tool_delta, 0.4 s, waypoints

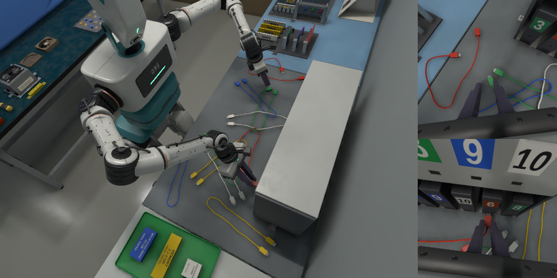R 50 907 348, 43 87 -23, -48 1 -88, 16. L 168 906 864, 34 94 6, 18 0 -98, 31. Base. Camera 968, -11 85 52, 99 13 0

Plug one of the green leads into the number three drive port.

R510500507500500500484 L496511525508500479500 B500500500
